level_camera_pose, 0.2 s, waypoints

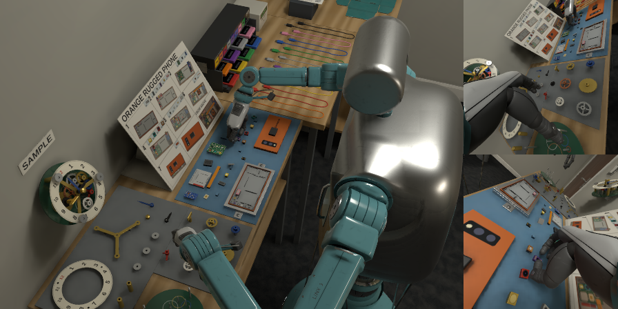R 8 1248 1233, 0 100 0, -53 0 -85, 7, tips 17 31 106, 18 63 108, 6 43 74. L -111 1103 668, 0 100 0, 50 0 -87, 96, tips 15 12 123, 21 -106 124, 4 -106 125. Base. Camera 1253, -1 73 68, 100 1 0
R502812558500600500447500415007t500500500i500500500m500500500 L472776417500600500550500413096t500500500i500500500m500500500 B500500500

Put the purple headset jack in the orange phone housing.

R502813558500600500449500414008i500501500 L472776417500600500550500414096
